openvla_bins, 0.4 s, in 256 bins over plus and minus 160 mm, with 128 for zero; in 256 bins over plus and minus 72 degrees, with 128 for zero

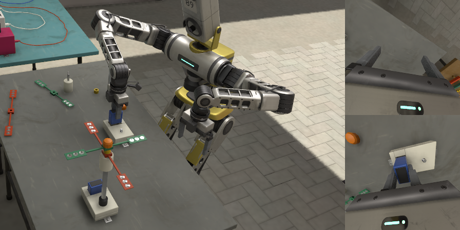R -239 -6 1794, -15 79 59, 50 57 -65, 30. L 75 103 1565, -15 79 59, 72 49 -48, 110. Base. Camera 1177, 15 -79 -59

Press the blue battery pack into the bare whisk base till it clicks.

126 137 135 128 128 128 0 128 128 128 128 128 128 255 128 128 128
